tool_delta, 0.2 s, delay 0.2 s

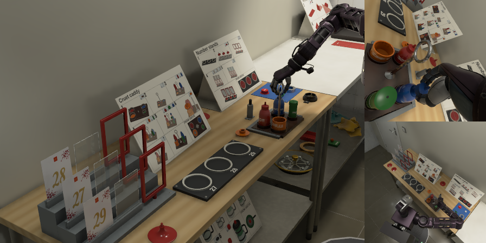R 403 801 1973, -3 99 17, -99 0 -16, 23, tips 13 21 104, 20 56 105, 6 57 106, -9 36 47, -18 35 43. Base. Camera 926, -1 43 90, 100 2 0

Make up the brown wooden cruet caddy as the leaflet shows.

R503501515500500500485t501515496i499492498m500491497r500500500l500500500 B500500500
